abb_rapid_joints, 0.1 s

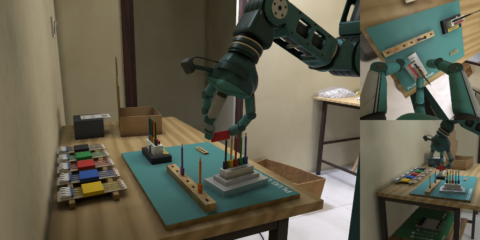R joints -2 9 107 3 -82 134, 492 -42 161, 7 -41 -91, -77 -60 21, 46, tips 0 -34 152, 22 12 150, -30 18 152. Torso joints 800. Base. Camera 779 470 302, -36 -91 -21, -93 37 -1
MoveAbsJ [-1.6,9.2,106.7,3.3,-82.2,134.2], vmax, fine, tool0;
g_MoveTo 46.3;
Set_thumb [0.0,-34.3,152.1];
Set_index [21.6,12.5,150.0];
Set_middle [-30.4,17.6,152.4];
Set_torso [800.1];
Set_base [0.0,0.0,0.0];

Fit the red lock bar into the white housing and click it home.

MoveAbsJ [-2.1,3.5,106.6,1.8,-76.0,135.5], vmax, fine, tool0;
g_MoveTo 31.5;
Set_thumb [0.0,-27.5,151.0];
Set_index [22.3,12.9,149.5];
Set_middle [-24.4,11.5,150.4];
